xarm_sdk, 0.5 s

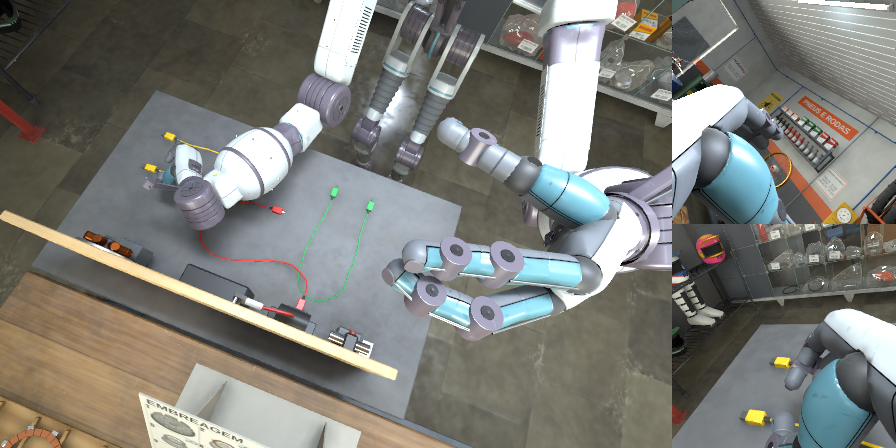R 724 -433 77, 20 -71 -68, -96 -26 -1, 14, tips 25 34 134, 26 83 135, 9 55 93. L 790 143 706, 9 -99 6, -95 -10 -30, 119, tips 21 13 152, 30 -130 154, 6 -130 154. Camera 933 111 935, -33 -9 -94, -48 87 8
right.set_servo_cartesian([723.7, -433.5, 77.3, -179.1, -47.4, -75.4])
right.set_gripper_position(103)
right.move_thumb(24.7, 33.8, 133.6)
right.move_index(25.7, 82.5, 135.3)
right.move_middle(8.7, 54.7, 93.4)
left.set_servo_cartesian([789.8, 142.7, 706.5, -79.2, -72.3, 174.8])
left.set_gripper_position(850)
left.move_thumb(21.4, 13.5, 151.9)
left.move_index(29.9, -129.6, 153.6)
left.move_middle(5.8, -130.1, 154.5)

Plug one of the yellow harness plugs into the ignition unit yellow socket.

right.set_servo_cartesian([724.7, -471.3, 45.3, -179.5, -44.7, -83.5])
right.set_gripper_position(102)
right.move_thumb(24.9, 33.4, 133.5)
right.move_index(25.7, 82.0, 135.3)
right.move_middle(8.7, 54.6, 93.6)
left.set_servo_cartesian([789.6, 142.1, 706.5, -79.2, -72.3, 174.8])
